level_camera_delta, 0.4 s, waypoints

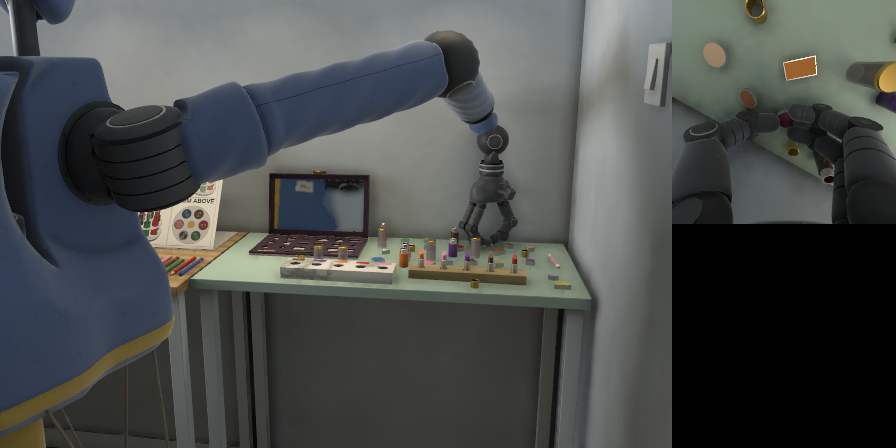R 384 448 1622, 0 100 1, -93 1 -37, 9, tips 0 -17 159, 15 14 160, -15 15 160. Base. Camera 459, 0 24 97, 100 1 0

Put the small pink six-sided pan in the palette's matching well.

R462448501500501500491t500504497i500497498m500497498 B500500500
